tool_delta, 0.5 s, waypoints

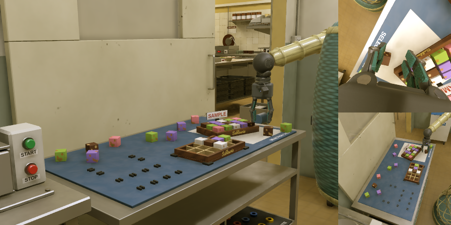R 385 334 1532, -1 100 -1, -92 0 40, 52. Camera 427, 0 19 98, 100 2 0

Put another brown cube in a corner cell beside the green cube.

R460478512501499496500
